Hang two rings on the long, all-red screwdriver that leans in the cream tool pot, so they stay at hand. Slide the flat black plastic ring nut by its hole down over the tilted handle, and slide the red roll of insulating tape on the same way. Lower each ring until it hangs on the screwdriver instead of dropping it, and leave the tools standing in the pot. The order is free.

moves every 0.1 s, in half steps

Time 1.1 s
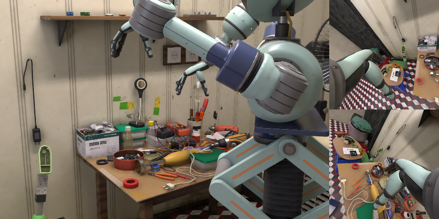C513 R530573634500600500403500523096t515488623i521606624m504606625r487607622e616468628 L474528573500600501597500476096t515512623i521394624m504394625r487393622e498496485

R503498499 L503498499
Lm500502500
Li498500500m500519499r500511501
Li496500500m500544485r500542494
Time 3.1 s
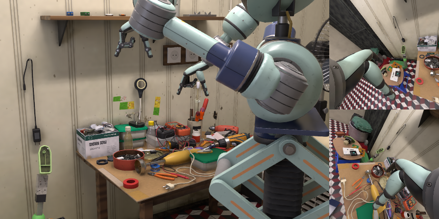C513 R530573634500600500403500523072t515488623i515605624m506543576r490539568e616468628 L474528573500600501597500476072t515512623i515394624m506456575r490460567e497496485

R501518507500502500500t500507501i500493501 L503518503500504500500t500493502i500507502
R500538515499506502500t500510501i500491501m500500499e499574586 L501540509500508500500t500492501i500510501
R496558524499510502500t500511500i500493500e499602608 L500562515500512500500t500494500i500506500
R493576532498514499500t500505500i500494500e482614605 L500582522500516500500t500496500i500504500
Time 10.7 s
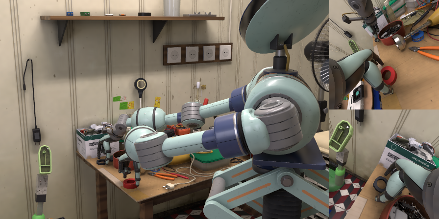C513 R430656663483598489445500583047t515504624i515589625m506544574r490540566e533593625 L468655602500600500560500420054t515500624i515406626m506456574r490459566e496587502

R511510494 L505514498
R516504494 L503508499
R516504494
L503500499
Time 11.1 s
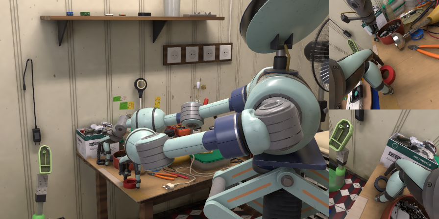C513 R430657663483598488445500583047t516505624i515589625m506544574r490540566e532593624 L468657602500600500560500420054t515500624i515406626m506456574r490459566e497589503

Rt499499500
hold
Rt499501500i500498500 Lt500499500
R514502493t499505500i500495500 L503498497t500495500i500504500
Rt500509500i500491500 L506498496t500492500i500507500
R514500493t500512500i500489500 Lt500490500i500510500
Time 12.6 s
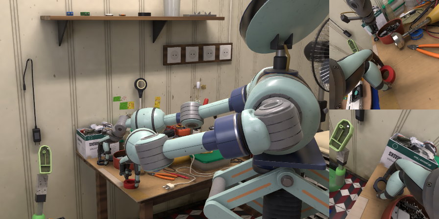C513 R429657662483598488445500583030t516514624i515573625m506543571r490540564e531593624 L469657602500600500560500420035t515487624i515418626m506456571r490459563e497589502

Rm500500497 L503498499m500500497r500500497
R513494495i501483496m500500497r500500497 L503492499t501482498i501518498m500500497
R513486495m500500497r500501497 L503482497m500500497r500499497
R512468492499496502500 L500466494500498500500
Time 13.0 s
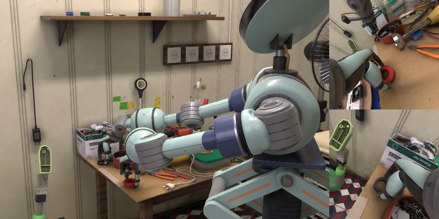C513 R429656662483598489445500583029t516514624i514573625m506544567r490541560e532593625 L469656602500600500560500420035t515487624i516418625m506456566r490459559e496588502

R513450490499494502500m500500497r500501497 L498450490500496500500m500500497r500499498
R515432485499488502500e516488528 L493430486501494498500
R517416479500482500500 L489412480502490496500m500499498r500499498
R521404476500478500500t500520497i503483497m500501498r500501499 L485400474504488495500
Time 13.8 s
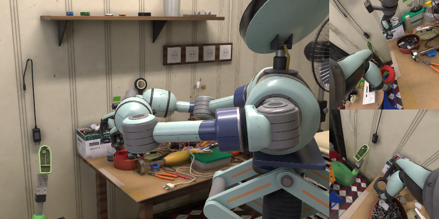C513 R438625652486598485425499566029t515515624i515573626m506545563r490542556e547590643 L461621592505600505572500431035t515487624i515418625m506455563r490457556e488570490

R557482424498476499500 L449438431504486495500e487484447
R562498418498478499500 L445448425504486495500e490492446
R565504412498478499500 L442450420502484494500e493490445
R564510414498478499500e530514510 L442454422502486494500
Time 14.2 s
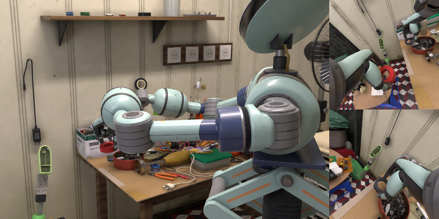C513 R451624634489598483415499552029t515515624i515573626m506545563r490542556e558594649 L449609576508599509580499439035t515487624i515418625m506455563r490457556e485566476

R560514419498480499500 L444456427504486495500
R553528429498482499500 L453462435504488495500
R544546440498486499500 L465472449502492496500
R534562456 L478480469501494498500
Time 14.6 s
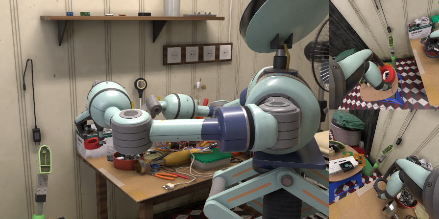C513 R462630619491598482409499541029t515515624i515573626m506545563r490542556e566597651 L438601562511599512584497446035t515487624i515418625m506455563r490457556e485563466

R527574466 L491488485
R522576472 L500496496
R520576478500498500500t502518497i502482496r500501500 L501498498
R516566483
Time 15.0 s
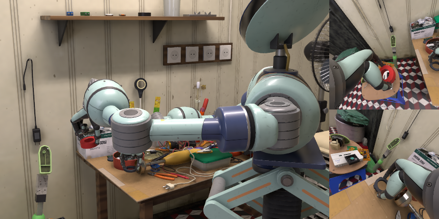C513 R466644614491598481408499540029t515515624i515573626m506545563r490542556e570604648 L437600561511599512585497447035t515487624i515418625m506455563r490457556e485562465

R512556488500500500500
R508540492
R503528497e489510489
R503518499t501515497i502485496
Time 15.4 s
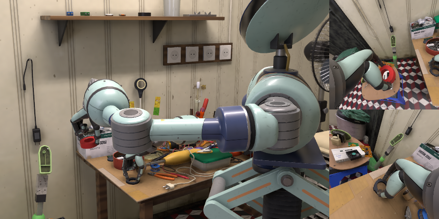C513 R467655611491598481408499540021t516519624i516566624m506545563r490543556e571608647 L437600560511599512585497447035t515487624i515418625m506455563r490457556e485562465

R504522502
hold
Rt500517497
R506522500
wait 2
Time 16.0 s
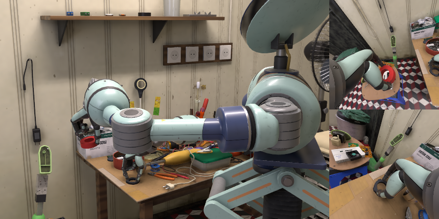C513 R467655611490598481408499539022t517518624i516565624m506545563r490543556e571608647 L437600560511599512585497447035t515487624i515418625m506455563r490457556e485562465

hold
hold
L499502502
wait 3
R506516500t499516497i501489497
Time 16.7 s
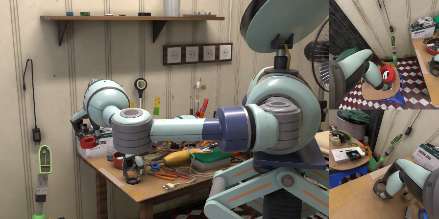C513 R467655611490598481408499539022t517518624i516565624m506545563r490543556e571608647 L436600561511599512585497447035t515487624i515418625m506455563r490457556e485562465

R506508500t499507499i500499500m500500504r500498503
R506492500t498495500i499514501m500499506r500497507
R504472500t498488500i499521501m500498509r500499507 L502498501
R502446501t499486500i499521500m500499508r500499506
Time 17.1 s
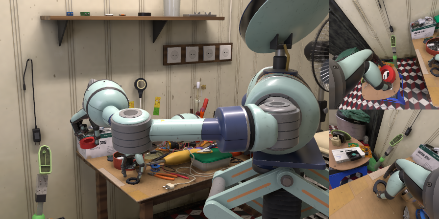C513 R468651611491598481408500540036t515512624i515581626m506543570r490541563e571607647 L436601561511599512585497447035t515487624i515418625m506455563r490457556e485562465

R502426501t500492500i500510500r500499504
R502420501498502499500
R504420502493506497500m500501501r500500501
R507430505487512495500
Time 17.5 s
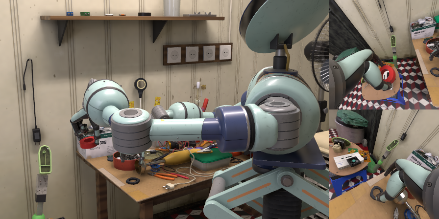C513 R468635612492597478410502543044t515507624i515587626m506543574r490540566e569602650 L436600561511599512585497447035t515487624i515418625m506455563r490457556e485562466

R510440508483516495500e486478507
R512454512477522493500e490484504
R514458514473526491500
R516464513474524489500
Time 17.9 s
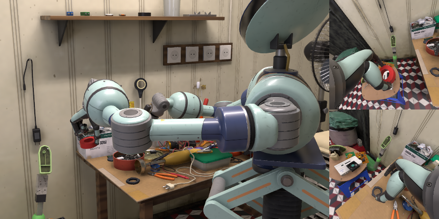C513 R471625614493593463418516555044t515507624i515587626m506544574r490540566e569597652 L436600561511599512585497447035t515487624i515418625m506455563r490457556e485562466

R515464515474524489500
R515462515473526491500
R516464513473526491500 Lt500482498
R516464513473526491500
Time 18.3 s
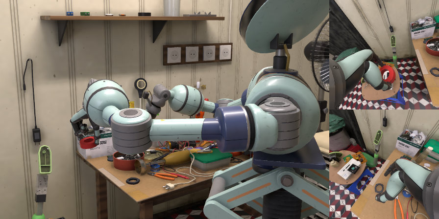C513 R473618616491585449430531564044t515507624i515587626m506544574r490540566e571595654 L436600561511599512585497447035t515487624i515418625m506455563r490457556e485562466

R516464513472526490500
R516466513472524490500
R516466513473526491500
R516464513473526491500
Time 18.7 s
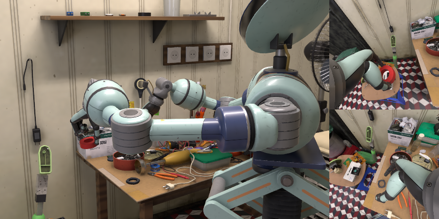C513 R476609618484572433448551568044t515507624i515587626m506544574r490540566e573594655 L436600561511599512585497447035t514487625i515418625m506455563r490457556e485562466

R517464511473524491500
R516464513473524491500 L504498500
R516466513474526489500 L507498505
R518466514472526488500 L514494514
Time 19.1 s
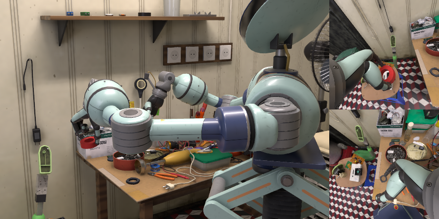C513 R479603621476561424463566565044t515507624i515587626m506544574r490540566e575592656 L437600561511599512585497447035t514487625i515418625m506455563r490457556e485562466

R519466512472524490500 L523492529
R519464512473526491500 L535488545
R517464511473526491500 L543486557
R516466509473524491500 L549484566
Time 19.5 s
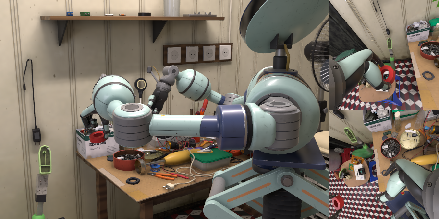C513 R482594623464545418482582554044t515507624i515587626m506544574r490540566e578591658 L444598572511599512585497447035t514487625i515418625m506455563r490457556e485560473

R515470506473524491500 L549484570
R510478502473526491500 L551482571
R504484495472526490500 L553482570
R496494488472526490500 L553482570
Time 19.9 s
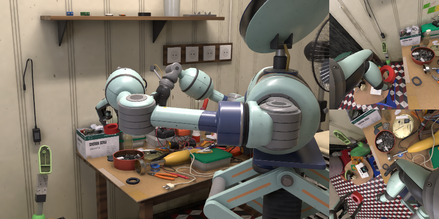C513 R483589623451531419497593538044t515507624i515587626m506544574r490540566e580591658 L454595588511599512585497447035t514487625i515418625m506455563r490457556e487557486

R489502480473526491500 L551484571
R488506478475524492500 L550484568
R488506478475522492500 L547486563e525478569
R490504483479518493500e485514489 L539486551e526472552
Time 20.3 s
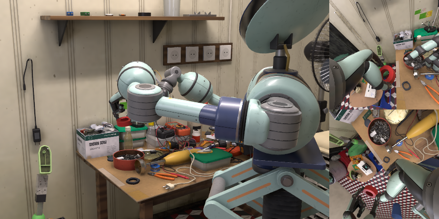C513 R480590619440521423507597521044t515507624i515587626m506544574r490540566e579595657 L463592601511599512585497447035t514487625i515418625m506455563r490457556e491553500

R493502486484514496500e486510492 L530488538e522476542
R497500492493510497500 L518492520e514488530
R500500496496504498500 L510496508
Lt502482497
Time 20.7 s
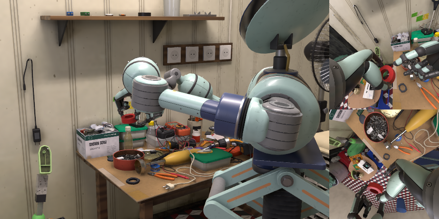C513 R478590617435517426511599513044t515507624i515587626m506544574r490540566e579596656 L467591607511599512585497447035t514487625i515418625m506455563r490457556e494548505

hold
hold
hold
hold
L504496495
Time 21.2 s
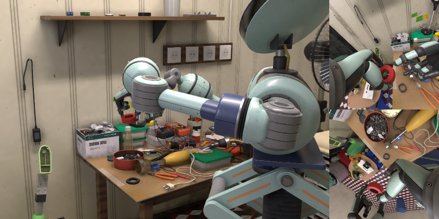C513 R478590617435517426511599513044t515507624i515587626m506544574r490540566e579596656 L467591607511599512585497447035t515487624i515418625m506455563r490457556e494548505

hold
hold
hold
R499498493t500502500i500499500
R491498485t500506500i500496500
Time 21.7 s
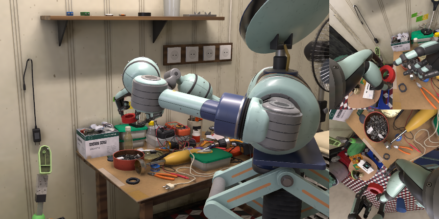C513 R478590617435517426511599513044t515507624i515587626m506544574r490540566e579596656 L467590606511599512585497447035t515487624i515418625m506455563r490457556e494548504

R482498480t500509500i500492500
R480496476499500502500t500511500i500490500
R486496481t500510500i500489500
R493498491t500509500i500489500
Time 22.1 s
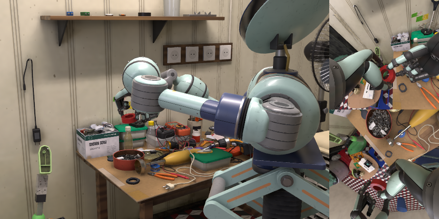C513 R474590613435516426510599513027t515518624i515576626m506544574r490540566e574597654 L467591606511599512585497447035t515487624i515418625m506455563r490457556e494548504

Rt500508500i500489500
R503498499t500509500i500489500
Rt500509500i501489500
Rt500510500i500494500
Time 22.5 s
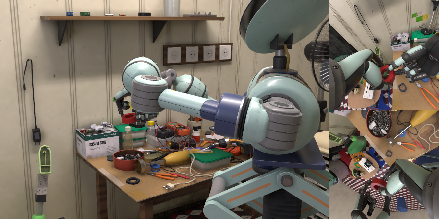C513 R473590612435516426510599513010t515529624i515563626m506544574r490540566e574597654 L467590606511599512585497447035t515487624i515418625m506455563r490457556e494548504

Rt500504500i500497499
Rt501501499i501493498m500500499r500500499
Rt501507497i502486495m500500497r500500497
Rt501513495i503483494
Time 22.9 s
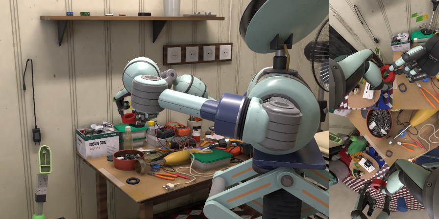C513 R473590612435516426510599513006t515531624i516560625m506544573r490540565e574597654 L467590606511599512585497447035t515487624i515418625m506455563r490457556e494548504

Rt501514495m500500497r500500497
Rt501516495i503484494m500500497r500500497
Rm500500497
Rm500500497r500500497
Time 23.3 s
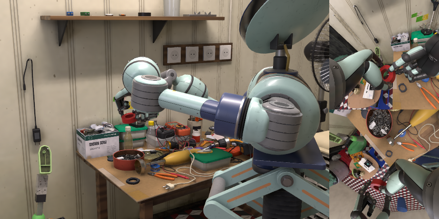C513 R473590612435516426510599513005t515532624i516559625m506544570r490540561e574597654 L467590606511599512585497447035t516487624i515418625m506455563r490457556e494547504

Rm500500497r500501497
hold
Rm500500497r500501498 Lt500491499i501510499
Lt500501500i500501500
Rm500500497r500501498 L503498497i500499500
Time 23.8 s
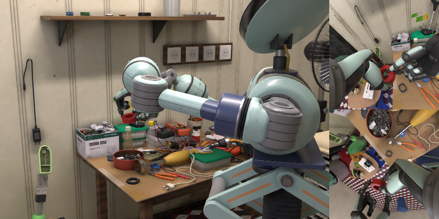C513 R473590612435516426510599513005t515532624i516560625m506544566r490541558e574597654 L467590606511599512585497447036t516487624i515418625m506455563r490457556e494547504

hold
R506496502 L502494496t500501500i500499500
R508496508 L498488495
R516496518500502500500 L492480488t500505500i500495500m500500501r500500501
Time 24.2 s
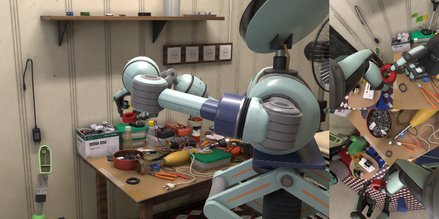C513 R474590613435516426510599513005t515532624i516559625m506544563r490542556e574597654 L467589606511599512585497447039t516489624i515416625m506455563r490457556e494547504

R529496529497504501500 L488472482t499507500i500493500m500501505r500502505
R544496544497508501500 L489476480i500495500m500502507r500501505
R555496562497512503500 L490490483499502502500i500499500m500501508r500501505
R563498574497516503500 L494514489497504503500t500501500m500500506r500501505
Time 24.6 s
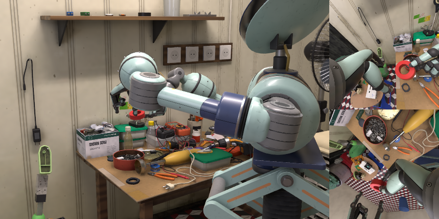C513 R481589623430515430510599511005t515532624i517559625m506544563r490542556e586595658 L463585602511599512585497447048t515496624i515410625m506457570r490459561e493545501

R567502580494520504500e584490511 L501542498497506503500r500501505
R569504579494522504500e582498501 L507564505497506503500m500500502
R566504575496522505500e570510492 L510574508496506505500
R564504574496522505500e554524484 L512578512496508505500
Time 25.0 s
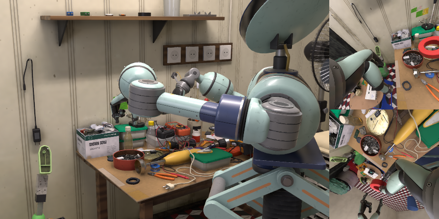C513 R494589640420510441508599506005t515532624i517559625m506544563r490542556e607593659 L464598603509599509582498443048t515496624i515410625m506457574r490460566e492551502

R566506575494522504500e542538476 L512582512498508506500
R570504581494522504500 L512586512498508506500
R570504581494524504500e514518486 L512588512496508505500e510564524
R570504581493524506500t503515495m500501499r500501500e526534474 L514588512496510505500e513578525
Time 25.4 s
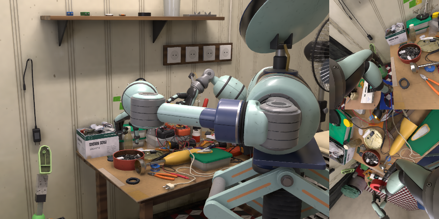C513 R508590658411506455506600501005t515532624i517559625m506544563r490542556e618602653 L466616606506600505579499438048t515496624i515410625m506457574r490460566e493561505

R570506581493524506500 L512590512496508505500e517576527
R569506583494524504500 L512586512496508505500e521566528
R569506583494524504500 L512584512496508505500e526574526
R568506582493524506500 L511578509498508506500e525566523
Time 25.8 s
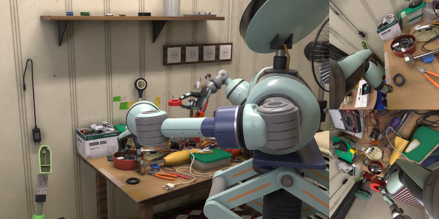C513 R522590676404501471502600496005t516532624i517559625m506545563r490543556e624608647 L468635608503600501575499433048t515496624i515410625m506457574r490460566e496575509

R568506580494524504500 L510564506498506506500e524548521
R568504582494524504500 L507546505498504504500
R568504582494524504500 L507526503499502502500
R568504582494524504500 L504510500
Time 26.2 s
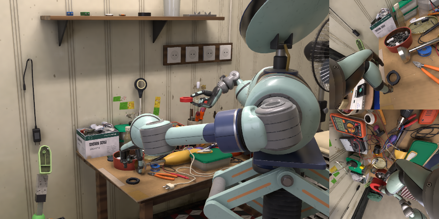C513 R537591695401496489497600492005t516532624i517559625m506545563r490543556e627610644 L469646610500600500572500431048t515496624i515410625m506457574r490460566e499581512

R568504580494526504500
R567504580494526504500
R566504581496524505500
R567504584496524505500
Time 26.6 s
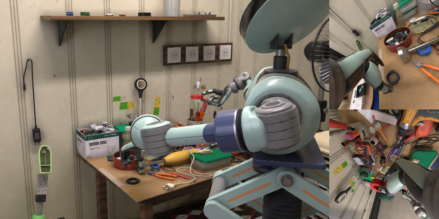C513 R551592714400493507492599489005t516532624i517559625m506545563r490543556e628609645 L469647610500600500572500431048t515496624i515410625m506457574r490460566e500582512

R566502581494524504500
R568502582494526504500
R567502580496526505500
R566504581496526505500
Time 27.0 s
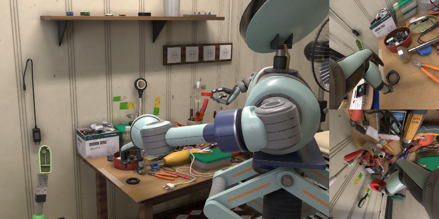C513 R563593730403491522487598487005t516532624i517559625m506545563r490543556e628604648 L469647610500600500572500431048t515496624i515410625m506457574r490460566e500582512

R564502581494526504500
R559502581494526504500
R543504574494524504500
R523504570494526504500
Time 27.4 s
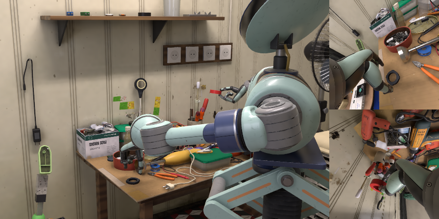C513 R577594750410488541480597485005t516532624i517559625m506545563r490543556e626595654 L469647610500600500572500431048t515496624i515410625m506457574r490460566e499582512

R493506560495526502500
R473506549497524503500
R466506536497518503500e478486512
R468504524497514501500e481490509
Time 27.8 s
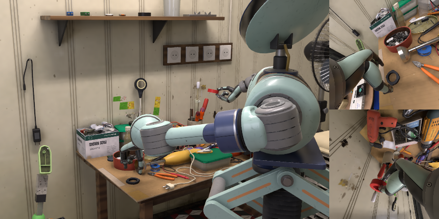C513 R573595762418487556475596485005t516532624i517559625m506545563r490543556e621591657 L469647610500600500572500431048t515496624i515410625m506457574r490460566e500582512

R482502512497508501500 L503498497
R491500505499504502500
R498500499
hold
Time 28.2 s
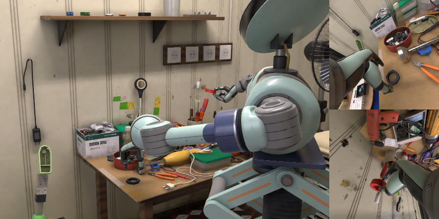C513 R570595764420487559474595485005t516532624i517559625m506545563r490543556e620590658 L469647610500600500572500431048t515496624i515410625m506457574r490460566e500582512

hold
hold
hold
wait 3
R499502497 L503504499
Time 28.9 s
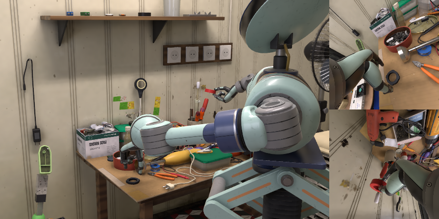C513 R570596764420487559474595485005t516532624i517559625m506545563r490543556e620591658 L469647610500600500572500431048t515496624i515410625m506457574r490460566e500582512

R497508497 L504512500
R494516498502500501500 L506522502
R492522499 L506528502
R490526498502500501500 L507532503500502500500e522534516
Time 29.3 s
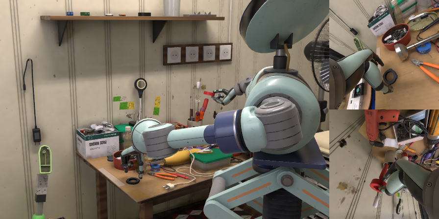C513 R568600764420487559474596486005t516532624i517559625m506545563r490543556e619592657 L470652611500600500572500431048t515496624i515410625m506457574r490460566e501584513

R488528497 L506532500e523540512
R489530495 L504528500e522534514
R492530494 L503520499
R494532493 L503512497
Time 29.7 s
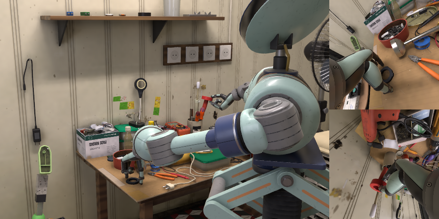C513 R566606763420486559474596487005t516532624i517559625m506545563r490543556e618596656 L470658611500600500572500430048t515496624i515410625m506457574r490460566e504590514

R494532493 L503506497
R492536492 L503502497
R490540492
R489542491
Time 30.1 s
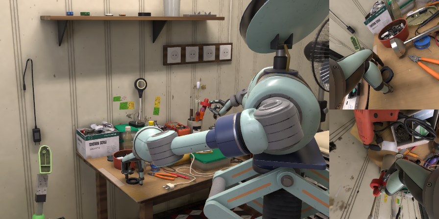C513 R563615762420486559474596487005t516532624i517559625m506545563r490543556e616599655 L470658611500600500572500430048t515496624i515411625m506457574r490460566e504590514

R489544491
R490544494 Li500499500
R492544492
R494540493
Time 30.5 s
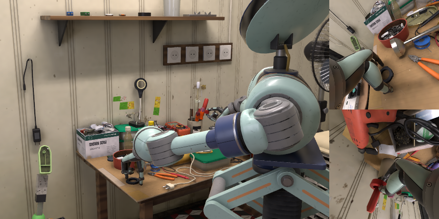C513 R561623761420486559474596487005t516532624i517559625m506545563r490543556e614603653 L470658611500600500572500430048t515496624i515411625m506457574r490460566e504590514

R493534495
R495528496
R498524495
R500516496
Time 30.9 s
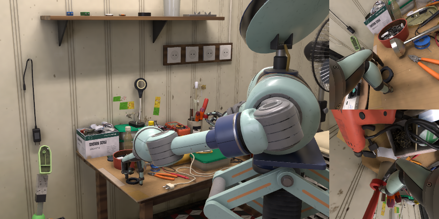C513 R560630761420486559473595487005t516532624i517559625m506545563r490543556e612604653 L470658611500600500572500430048t515496624i515411625m506457574r490460566e504590514

R501510498
hold
R501498498
hold
